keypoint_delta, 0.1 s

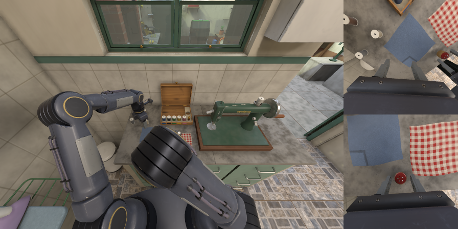R -62 698 325, 0 93 38, 100 0 0, 53. L -192 597 482, 0 100 -1, 63 -1 -77, 60. Base. Camera 740, 0 73 69, 100 0 0

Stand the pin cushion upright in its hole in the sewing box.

R500500500540500500460500500 L500500500 B500500500
